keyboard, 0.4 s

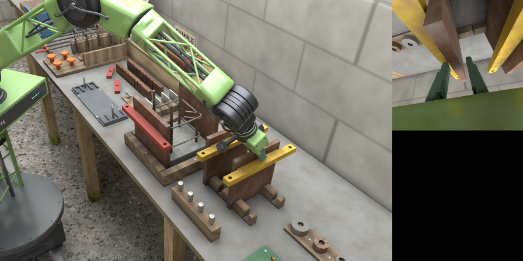R 218 760 888, 40 87 29, -59 0 81, 36. Base. Camera 950, 3 61 79, 100 -5 0

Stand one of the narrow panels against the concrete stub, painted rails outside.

> d1 x36
